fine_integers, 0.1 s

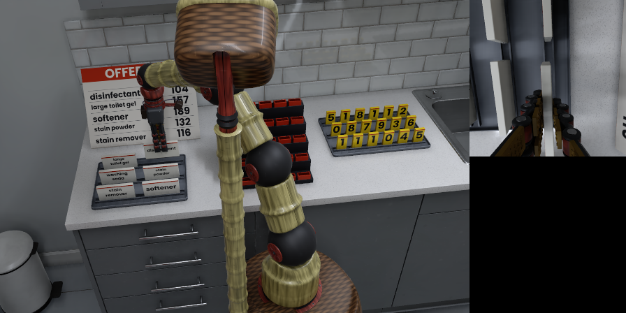R 681 137 97, 1 1 -100, 93 -36 0, 11. Base. Camera -664 486 1142, 70 -33 -63, -45 -89 -3
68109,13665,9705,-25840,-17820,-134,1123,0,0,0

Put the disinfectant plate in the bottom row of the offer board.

64761,12229,13134,-25830,-17805,-84,0,20,-5,1
